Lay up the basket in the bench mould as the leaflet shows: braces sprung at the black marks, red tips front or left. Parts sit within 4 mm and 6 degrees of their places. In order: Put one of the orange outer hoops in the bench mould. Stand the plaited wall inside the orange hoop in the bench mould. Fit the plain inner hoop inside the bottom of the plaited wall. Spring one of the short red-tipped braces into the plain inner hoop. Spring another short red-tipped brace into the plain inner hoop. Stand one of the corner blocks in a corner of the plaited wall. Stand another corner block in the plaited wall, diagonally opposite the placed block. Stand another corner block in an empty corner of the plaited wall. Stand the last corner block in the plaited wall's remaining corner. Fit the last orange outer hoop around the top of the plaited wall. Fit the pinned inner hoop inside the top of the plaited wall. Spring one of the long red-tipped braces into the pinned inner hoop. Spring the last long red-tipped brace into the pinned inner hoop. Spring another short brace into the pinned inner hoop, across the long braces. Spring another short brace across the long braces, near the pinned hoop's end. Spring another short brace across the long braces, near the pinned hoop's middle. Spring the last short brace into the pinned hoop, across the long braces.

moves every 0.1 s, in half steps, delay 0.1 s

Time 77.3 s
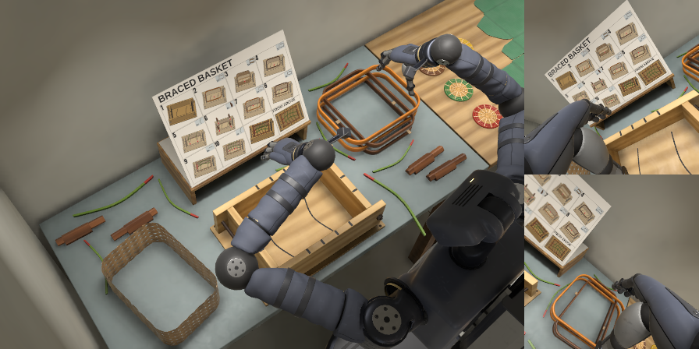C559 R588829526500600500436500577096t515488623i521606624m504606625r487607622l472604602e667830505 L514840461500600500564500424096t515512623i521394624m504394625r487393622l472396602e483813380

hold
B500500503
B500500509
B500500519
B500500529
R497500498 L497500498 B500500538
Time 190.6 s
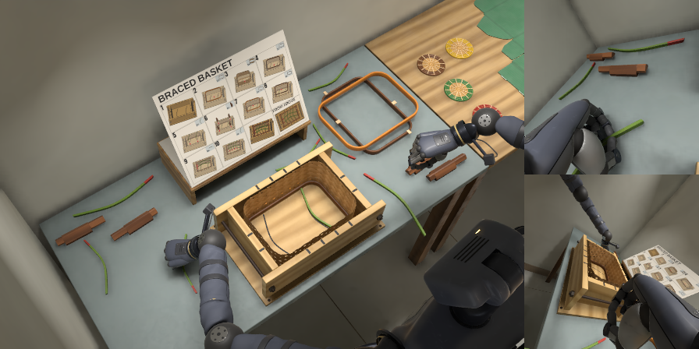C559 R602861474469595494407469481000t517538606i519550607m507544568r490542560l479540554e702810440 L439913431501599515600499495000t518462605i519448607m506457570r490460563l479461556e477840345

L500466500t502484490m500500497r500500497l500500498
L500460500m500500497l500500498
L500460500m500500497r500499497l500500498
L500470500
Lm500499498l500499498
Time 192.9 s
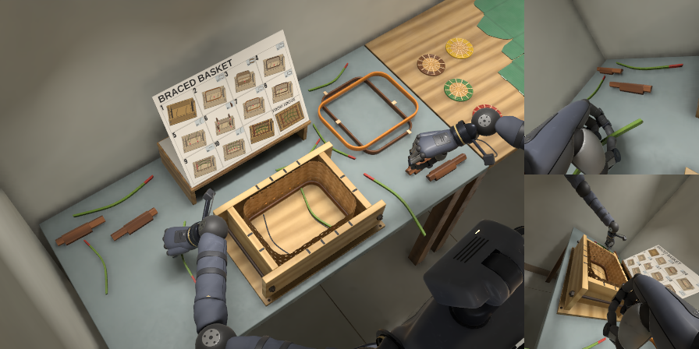C559 R602861474469595494407469481000t517538606i519550607m507544568r490542560l479540554e702810440 L441891431500599517600501498000t518462605i519448607m506455562r490458557l480462554e472832342

L540402511502488504500
L544404513502488504500
L548406513505488503500
L556412516505486503500
L564420518504486505500e512464542
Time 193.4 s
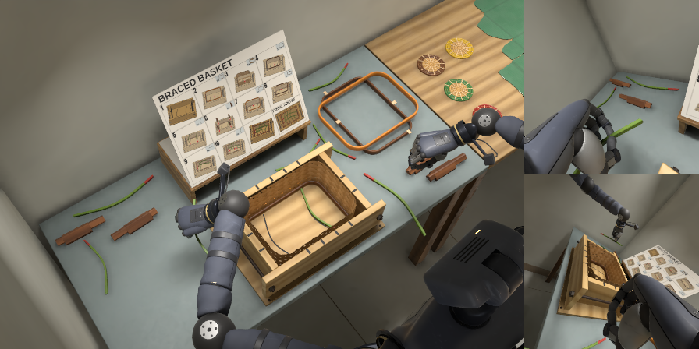C559 R602861474469595494407469481000t517538606i519550607m507544568r490542560l479540554e702810440 L452865435494598521599504510000t518462605i519448607m506455562r490458557l480462554e472823346

L579440525502488504500
L589462526502488504500
L597488529502488504500
L601508531504488505500e537488562
L599526530504488505500e540472564
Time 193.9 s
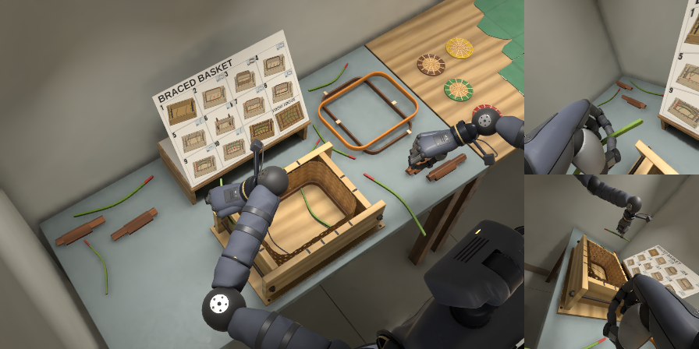C559 R602861474469595494407469481000t517538606i519550607m507544568r490542560l479540554e702810440 L473851441487596524597508522000t518462605i519448607m506455562r490458557l480462554e478819360

L594538527504488505500e544472562
L586552524502488504500e548474560
L574558522503488502500e550480556
L547558512502490501500e536502536
L523550505
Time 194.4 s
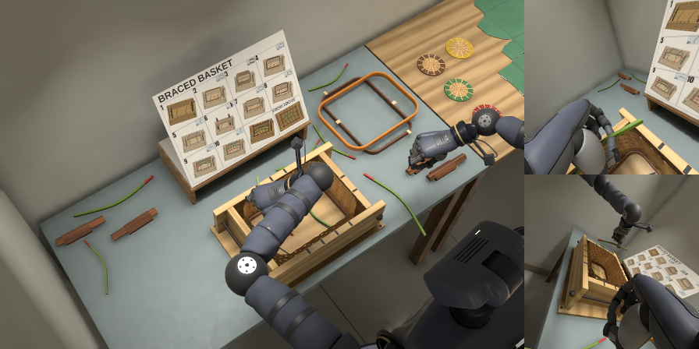C559 R602861474470595493407469481000t517538606i519550607m507544568r490542560l479540554e702811440 L497863449480595525594511533000t518462605i519448607m506455562r490458557l480462554e490812377

L507532500500498500500
L500512500
hold
hold
L501540498502502501500
